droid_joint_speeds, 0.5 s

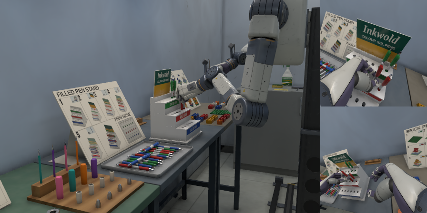R joints 14 97 -56 129 -119 -6 -103, 389 -250 1072, 5 82 -57, 99 -11 -8, 30, tips 15 24 124, 24 69 126, 7 69 125, -10 40 66, -22 39 60. L joints 4 12 -49 119 -30 -69 110, 466 -22 998, 48 -61 -64, -78 -62 1, 1, tips 15 -35 124, 16 -58 125, 7 -43 70, -10 -41 62, -22 -40 56. Torso joints 844. Base. Camera -65 1373 1221, 41 -89 -17, -91 -42 -1

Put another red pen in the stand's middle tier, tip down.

[0.00, 0.00, -0.01, 0.00, 0.00, 0.00, -0.01, 0.68, 0.000, 0.000, 0.000, 0.000, 0.000, 0.000, 0.000, 0.000, 0.000, 0.000, 0.000, 0.000, 0.000, 0.000, 0.000, -0.01, 0.02, -0.02, -0.14, -0.04, 0.10, 0.09, 0.99, 0.000, 0.009, 0.001, 0.000, -0.007, 0.001, 0.000, 0.000, 0.000, 0.000, 0.000, 0.000, 0.000, 0.000, 0.000, 0.002, 0.000, 0.000, 0.000]
